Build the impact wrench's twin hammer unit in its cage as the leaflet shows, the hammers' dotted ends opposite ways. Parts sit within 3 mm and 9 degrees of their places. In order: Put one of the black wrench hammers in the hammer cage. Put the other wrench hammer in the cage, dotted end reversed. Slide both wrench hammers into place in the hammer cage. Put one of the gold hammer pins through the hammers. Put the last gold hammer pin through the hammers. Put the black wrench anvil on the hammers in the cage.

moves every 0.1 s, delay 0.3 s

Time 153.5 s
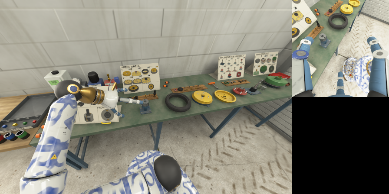C541 R481591339563564544531532410142t500418647i571541647m429541647e448595243

hold
B503499500
B512497500
B523494500
B531492499
B535490499
B533491500
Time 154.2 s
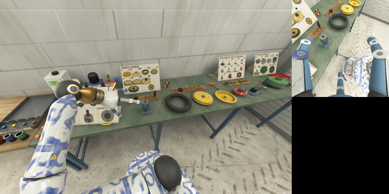C541 R481591339563564544531532410142t500418647i571541647m429541647e448595241

B526493500
B516496500
hold
hold
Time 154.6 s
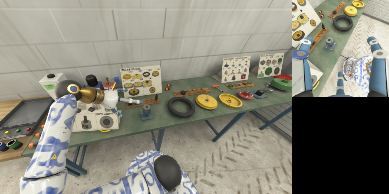C542 R481591339563564544531531410142t500418647i571541647m429541647e448595241

hold
hold
hold
hold
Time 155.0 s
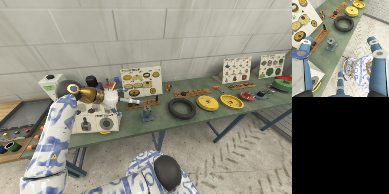C541 R481591339563564544531532410142t500418647i571541647m429541647e448595243

hold
R501499502499498500500
R504496504498495501500
R507494506497492501500
R509493510496488501500
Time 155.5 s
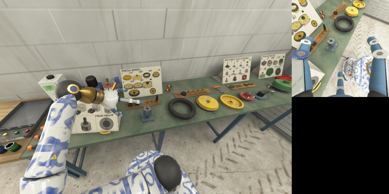C541 R481591339562564545532531411142t500418647i571541647m429541647e448594243

R512492514495484501500
R514492517494481501500
R517494520493478501500e528458494
R518497524493475500500e535454496
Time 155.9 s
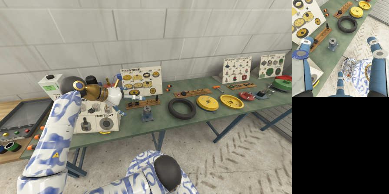C541 R485588344553568551547526416142t500418647i571541647m429541647e453585241

R519503527494473500500
R518509529495471499500
R516516531495470498500
R516522532496470497500
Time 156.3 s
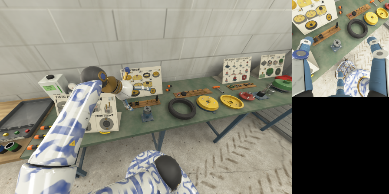C541 R491587353535574557571519432142t500418647i571541647m429541647e467565240

R533522532500474497500
R542512524503483500500e557468517
R522501513502492506500e554477510
R497498507499497510500e547484509
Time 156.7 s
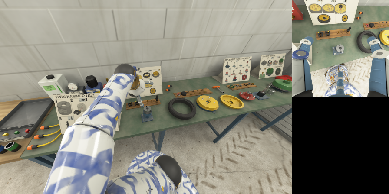C541 R498594366511578562594512469142t500418647i571541647m429541647e489546248

R486501507497498510500e541488514
R486505509495499509500e534491519
R486509510494499507500e528493523
R485513509494500505500e521495524
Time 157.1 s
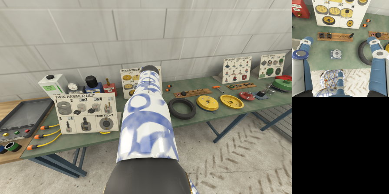C541 R504596373495578563596522480142t500418647i571541647m429541647e510539253

R485515508494500504500e515496524
R486515508495500502500e511497523
R488515507496500501500e507498521
R489513506496500501500e503499518
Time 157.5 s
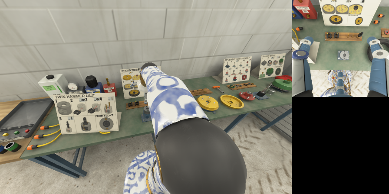C541 R497602377486583554593529478142t500418647i571541647m429541647e520536264

R490511505497500500500e501500515
R493508503498500499500
R495505501
R498502501
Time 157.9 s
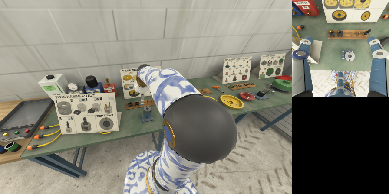C541 R492607379486586550593529477142t500418647i571541647m429541647e522536272

hold
R500500500
hold
hold
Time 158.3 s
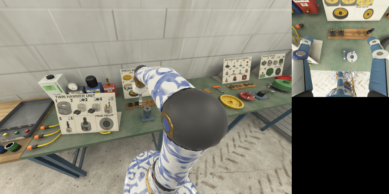C541 R491609380486586549593528476142t500418647i571541647m429541647e521536274

R499506506499500500500t500505500i496498500m504498500
R498513512t500511500i491495500m509495500
R497515516t500512500i490494500m510494500
R497515515t500510500i491495500m509495500
R497515514500500499500t500507500i491495500m509495500
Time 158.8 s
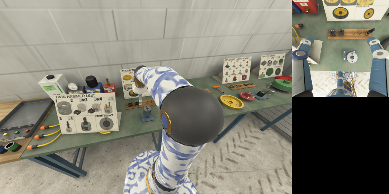C541 R490612382486587548593528476138t500423647i567539647m433539647e521536278

R497515515t500505500i491495500m509495500
R496515516500500500500t500505500i491495500m509495500
R497515515499500500500t500506500i491495500m509495500
R497516515498500499500t500507500i491494500m509494500
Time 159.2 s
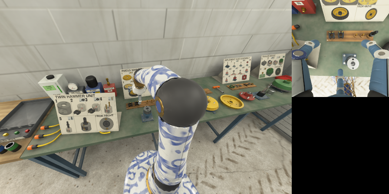C541 R489620390487587547593527476110t500435647i554531647m446531647e519537286

R497516515497500499500t500508500i491494500m509494500
R497516514496500499500t500508500i490494500m510494500
R497516513495500499500t500508500i490494500m510494500
R497516513495500499500t500508500i490495500m510495500
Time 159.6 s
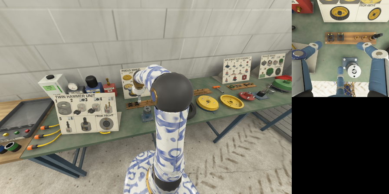C541 R487627397488589543594525475088t500444647i543525647m457525647e517539296

R498517513494500499500t500508500i495498500m505498500
R498518513493500498500t500510500i496498500m504498500
R498518512493500498500t500501499i498499499m502499499
R497518511492500498500t500507499i488493497m512493497
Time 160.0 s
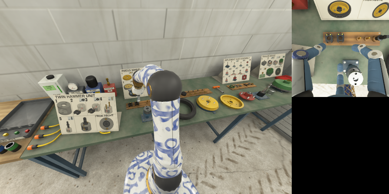C541 R486634401490593536594521473069t500452647i534520647m466520647e515544307

R498519510492500498500t500503500i499499500m501499500
R498520511491500497500t500505500
R498519510491500497500i501500500m499500500
R497519510491500497500t500503500i502501500m498501500
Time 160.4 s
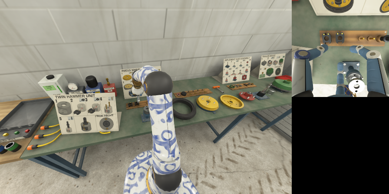C541 R485643407493597523595513471054t500460647i528516646m472516646e512551319

R498519510490500498500
R498520510490500498500
R499519510491500497500
R499516507494500498500
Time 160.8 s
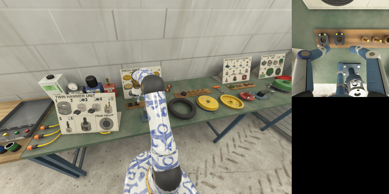C541 R484651410497599510595506469056t500462647i531517646m469517646e509561331

R499514505497500499500i501501500
R499509503499500500500
R499504501
hold
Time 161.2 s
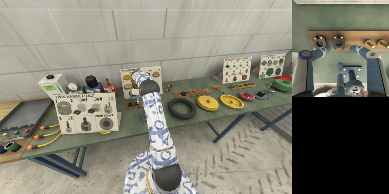C541 R484658413500600499595500469057t500463647i531518646m469518646e506572339

hold
hold
hold
hold
R499507496500499500500
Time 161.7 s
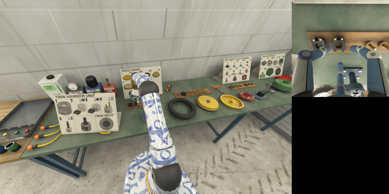C541 R484659414500600499595500469057t500463647i532519646m469518646e506572340

R498513492500498500500
R498515492
R499515494500499500500
R499515497
R499513499
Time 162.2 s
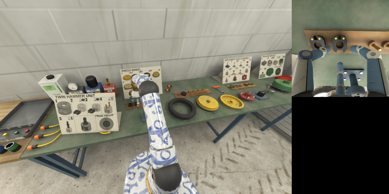C541 R483664411500600499596500471057t500463647i532519646m469518646e506572339

R500507500
hold
hold
Rt500503500i498499500m502499500
